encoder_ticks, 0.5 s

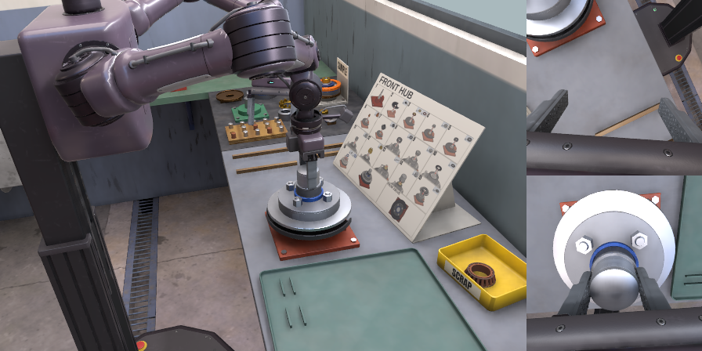R joints 108 29 -117 103 -69 11 -16, 459 -114 155, 0 0 -100, -4 -100 0, 51. L joints 111 44 -118 105 -64 29 30, 434 143 189, -18 -30 -94, -84 54 0, 110. Torso joints 818. Base. Camera 199 -1010 705, 15 85 -50, 98 -21 -7
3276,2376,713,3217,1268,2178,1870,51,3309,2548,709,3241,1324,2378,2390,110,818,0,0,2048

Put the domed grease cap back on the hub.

3262,2372,707,3210,1278,2166,1867,40,3308,2545,708,3236,1324,2380,2387,110,818,0,0,2048
